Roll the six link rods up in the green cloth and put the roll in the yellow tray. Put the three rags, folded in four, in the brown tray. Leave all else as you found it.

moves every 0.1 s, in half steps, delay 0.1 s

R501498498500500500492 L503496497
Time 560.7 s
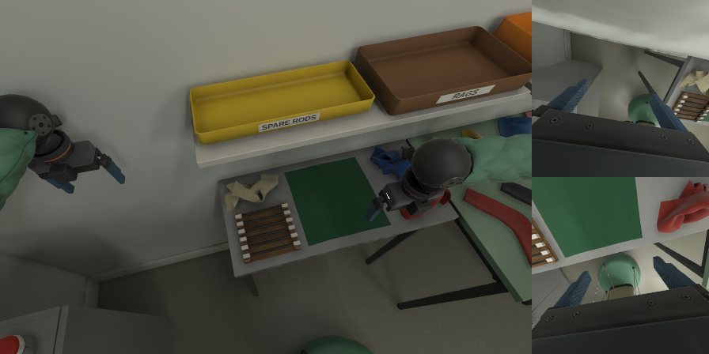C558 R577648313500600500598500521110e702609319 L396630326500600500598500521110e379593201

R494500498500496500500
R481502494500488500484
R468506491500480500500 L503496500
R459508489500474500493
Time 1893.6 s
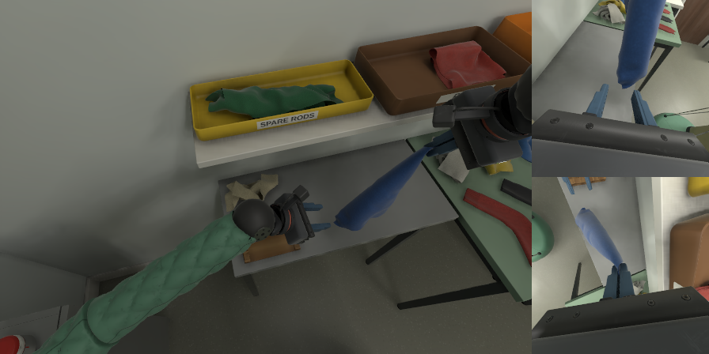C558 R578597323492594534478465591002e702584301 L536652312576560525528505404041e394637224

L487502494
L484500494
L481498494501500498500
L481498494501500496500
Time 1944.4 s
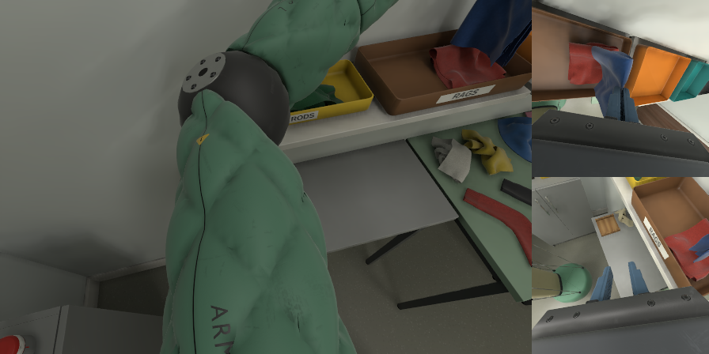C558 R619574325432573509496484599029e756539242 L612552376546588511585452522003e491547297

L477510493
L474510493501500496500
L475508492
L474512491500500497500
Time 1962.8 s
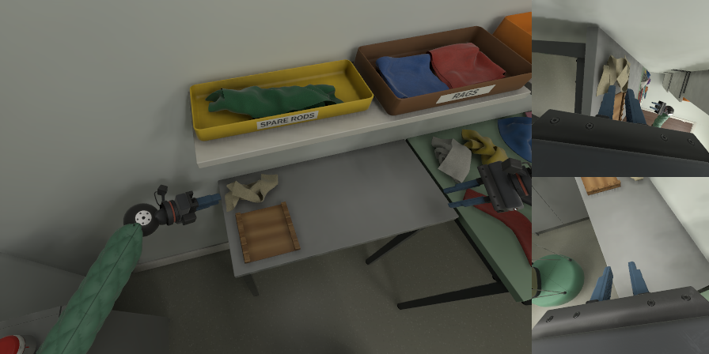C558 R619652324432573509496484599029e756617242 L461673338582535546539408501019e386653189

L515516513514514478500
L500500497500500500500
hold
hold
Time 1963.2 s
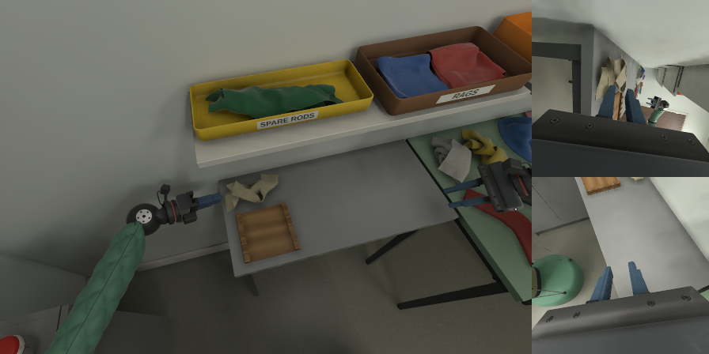C558 R619652324432573509496484599029e756616242 L462674339584530545535406497019e388658191

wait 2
L498498499
Le501496508
Le498488509
Le496482510
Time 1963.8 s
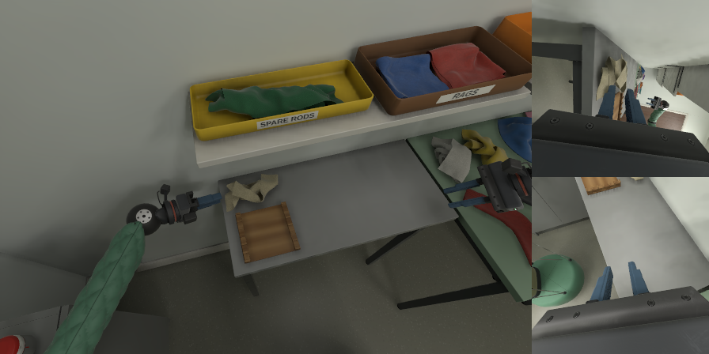C558 R619652325432573509496484599029e756617242 L462674339584530544535406497019e387657191

R500496497
hold
hold
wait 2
Le499490510
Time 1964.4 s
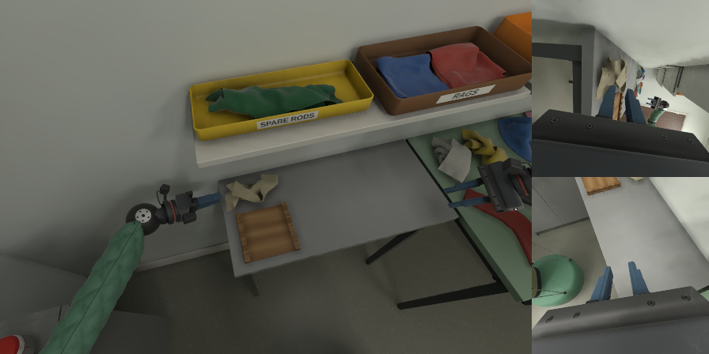C558 R619652324432573509496484599029e756616242 L462674339584530544535406497019e387655191

Le495476512
Le492466512
Le494468513
Le494468513
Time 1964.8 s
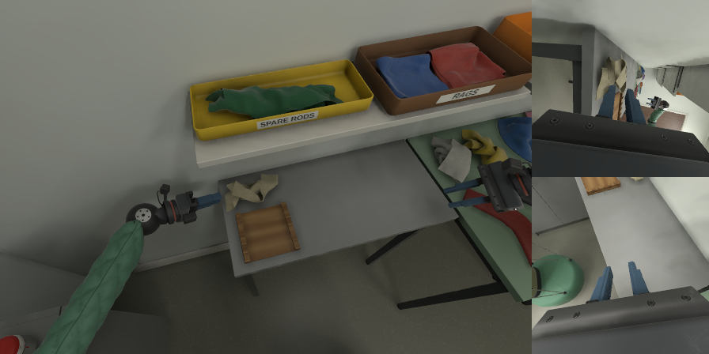C558 R619652324432573509496484599029e756616242 L462674339584530544535406497019e386650192

Le495470515
Le495470515
Le497470516
Le497468516
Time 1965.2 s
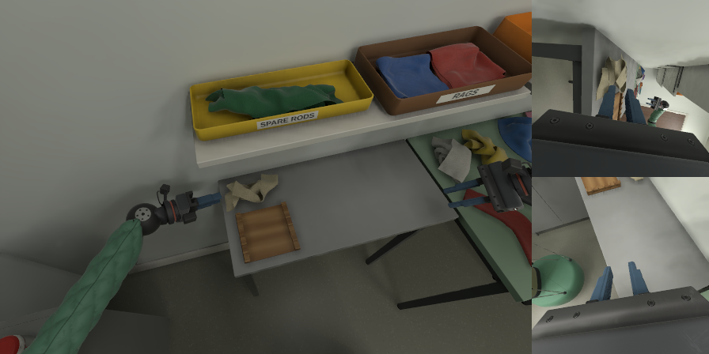C558 R619652324432573509496484599029e756617242 L462674339584530544535406497019e383641193

Le498470517
Le498472514
Le500474518
Le500478516
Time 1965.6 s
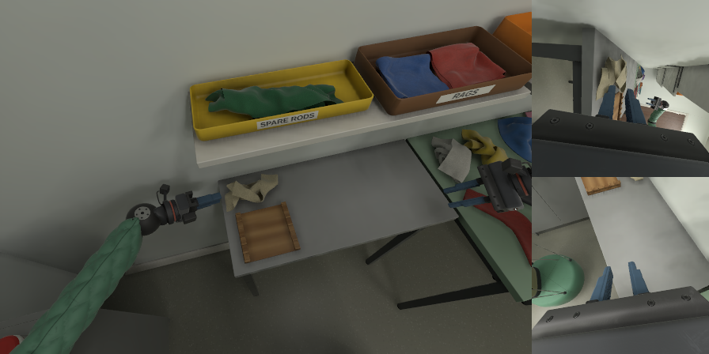C558 R619652324432573509496484599029e756616242 L462674339584530545535406497019e383636194

hold
hold
hold
hold
L504500501503502497500
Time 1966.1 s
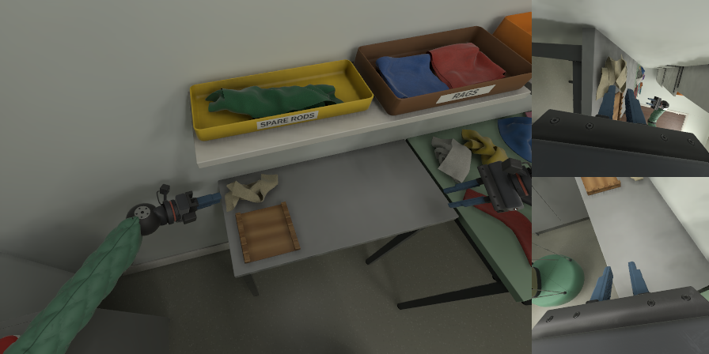C558 R619652324432573509496484599029e756617242 L462674339584530544535406497019e382632194

L509502505505504494500e510530519
L512506508506508490500e514546523
L512508508508508488500e516548524
L513510509508508488500e517550526
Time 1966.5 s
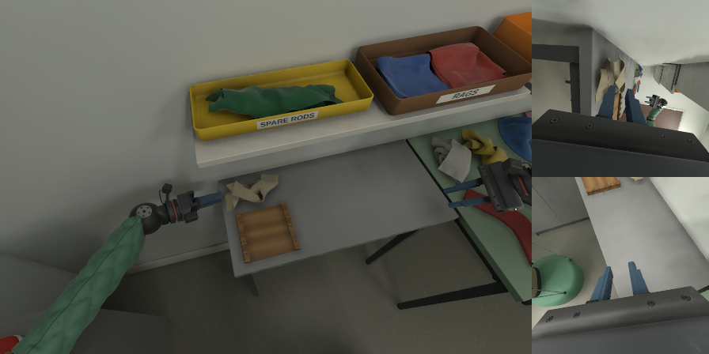C558 R619652324432573509496484599029e756616242 L463675340588524542530405493019e384639197

L513508509508508488500e519552527
L512506505506508490500e517546523
L507502504504504493500e514534520
L506498502504502495500e511524515
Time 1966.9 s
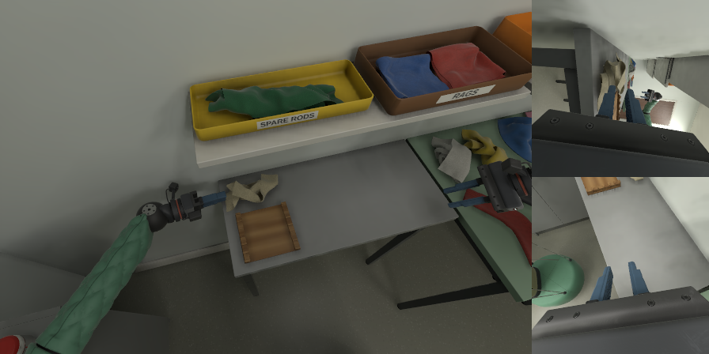C558 R619652324432573509496484599029e756617242 L466677342591515538522403487019e387647200

hold
L500498497500500500500
hold
hold
